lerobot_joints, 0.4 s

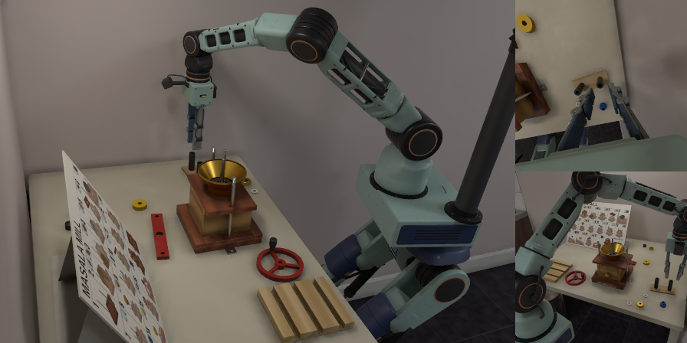R joints -2 50 -50 80 39 68 -68, 538 -272 107, 0 0 -100, 26 -96 0, 34. Torso joints 303. Camera 648 1057 783, -19 -85 -50, -98 16 11
{"j1.pos": -1.7, "j2.pos": 49.8, "j3.pos": -50.2, "j4.pos": 80.3, "j5.pos": 39.2, "j6.pos": 67.9, "j7.pos": -68.3, "grip.pos": 24, "t1.pos": 303.1}

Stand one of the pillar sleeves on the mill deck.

{"j1.pos": -0.9, "j2.pos": 52.1, "j3.pos": -47.9, "j4.pos": 82.1, "j5.pos": 40.7, "j6.pos": 63.8, "j7.pos": -69.3, "grip.pos": 24, "t1.pos": 303.1}
